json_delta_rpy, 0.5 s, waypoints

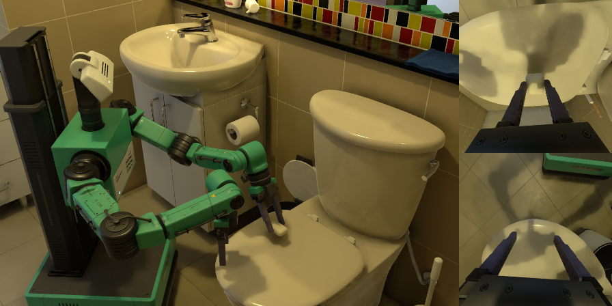R 454 -214 482, 0 0 -100, 0 100 0, 80. L 602 -106 491, 32 -31 -90, 70 72 0, 37. Camera 585 -1274 1457, -8 85 -52, 100 8 -3

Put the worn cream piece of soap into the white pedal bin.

{"right": {"position": {"x": 0.0, "y": -0.2, "z": -0.1}}, "left": {"position": {"x": -16.9, "y": 123.6, "z": 1.7}, "rotation": {"roll": -6.8, "pitch": -5.7, "yaw": 0.8}, "grip": 0.39}}
